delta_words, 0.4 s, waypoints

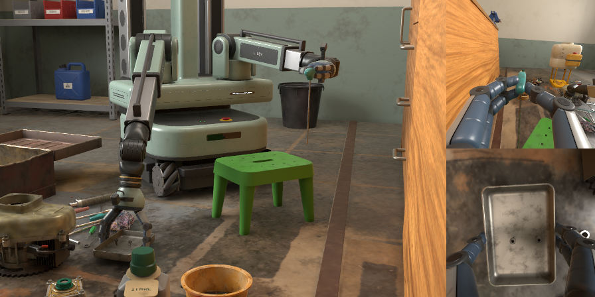R -263 554 1379, -8 96 -26, -96 0 30, 105, tips 0 -62 146, 12 59 147, -12 59 147. L 270 118 1644, -38 0 -93, -93 0 38, 5, tips 0 13 144, 12 -11 146, -12 -8 146. Camera 585, 0 21 98, 100 0 0

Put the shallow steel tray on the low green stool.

R right 65 up 131 away 48 ccw 10 close 15t500518502i500484501m500484501 L right 0 close 5t500483492i500517491m500515492
